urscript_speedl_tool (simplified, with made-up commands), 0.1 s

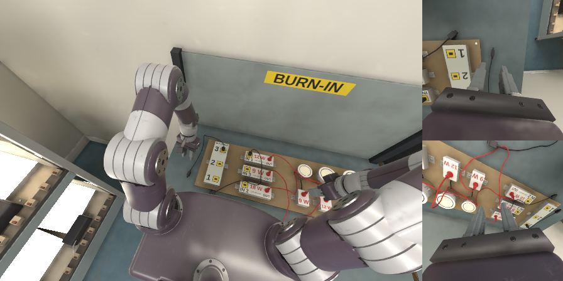R 399 631 177, -8 98 19, -94 -1 -35, 36. L -113 707 366, -11 97 -21, -89 0 45, 32. Base. Camera 891, 0 84 54, 100 0 0

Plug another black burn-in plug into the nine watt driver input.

right: speedl(in_tool([0.007, 0.012, -0.006, 0.00, 0.00, 0.00]), a=5)
right: rq_move(158)
left: speedl(in_tool([0.014, 0.001, 0.000, 0.00, -0.02, 0.00]), a=5)
left: rq_move(169)
set_base([-0.008, 0.003, 0.00])
